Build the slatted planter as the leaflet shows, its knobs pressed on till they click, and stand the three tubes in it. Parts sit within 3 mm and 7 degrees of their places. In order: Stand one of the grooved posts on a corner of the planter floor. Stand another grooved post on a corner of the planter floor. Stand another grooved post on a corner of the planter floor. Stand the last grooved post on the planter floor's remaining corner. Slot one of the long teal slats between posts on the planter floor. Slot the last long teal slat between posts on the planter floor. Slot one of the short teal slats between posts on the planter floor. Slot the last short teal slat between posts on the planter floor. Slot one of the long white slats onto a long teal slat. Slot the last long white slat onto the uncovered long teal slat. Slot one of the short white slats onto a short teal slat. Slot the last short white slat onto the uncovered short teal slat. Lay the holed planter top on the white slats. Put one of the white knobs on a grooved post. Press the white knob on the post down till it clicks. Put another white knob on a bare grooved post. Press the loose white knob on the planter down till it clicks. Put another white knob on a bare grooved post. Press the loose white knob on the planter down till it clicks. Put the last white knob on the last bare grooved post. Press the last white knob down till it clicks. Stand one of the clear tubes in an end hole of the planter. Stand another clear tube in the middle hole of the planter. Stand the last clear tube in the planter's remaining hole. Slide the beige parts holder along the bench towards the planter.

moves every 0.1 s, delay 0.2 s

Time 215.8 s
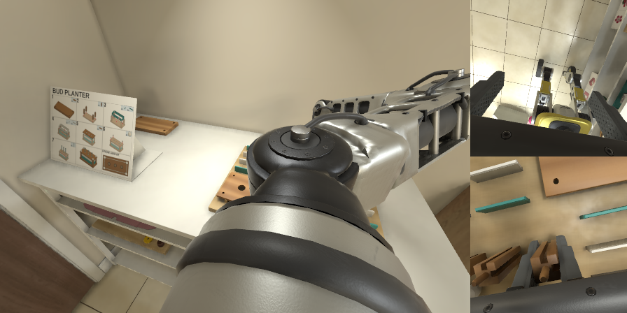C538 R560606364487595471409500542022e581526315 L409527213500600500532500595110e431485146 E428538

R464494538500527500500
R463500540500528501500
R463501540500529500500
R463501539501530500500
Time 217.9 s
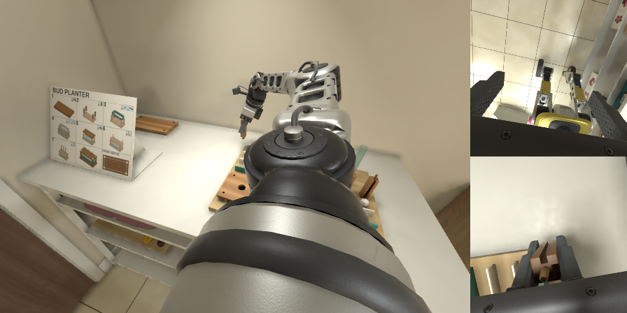C538 R508601422469595510532500595022e545532349 L409526213500600500532500595110e431485146 E428538

R499500500 B524500500
B533500500
B542500500
B549500500
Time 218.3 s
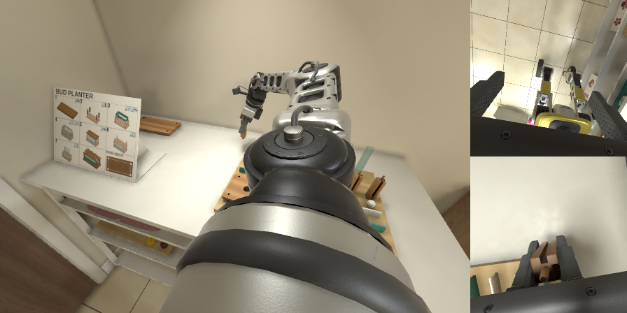C538 R508601422469595511532500595022e544532349 L409526213500600500532500595110e431485146 E428538

B556500500
B561500500
B566500500
B569500499
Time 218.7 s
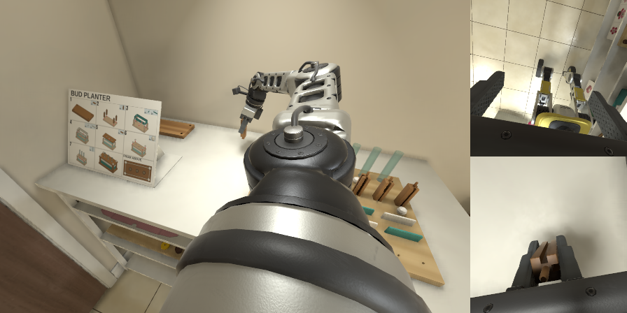C538 R508601422469595510532500595022e548532348 L409526213500600500532500595110e434485145 E428538

B570500499
B570500500
B569500500
B566500500
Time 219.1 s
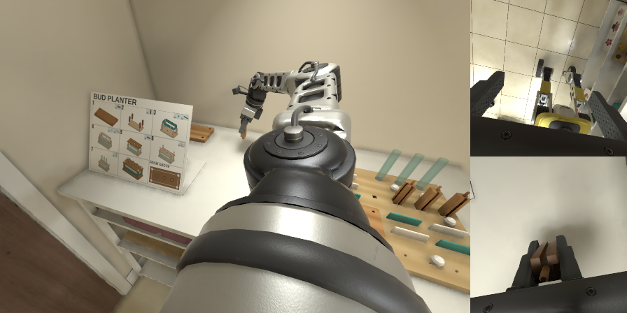C538 R508601422469595510532500595022e545532349 L409527213500600500532500595110e431485146 E428538

B562500500
B556500500
B550500500
B543500500
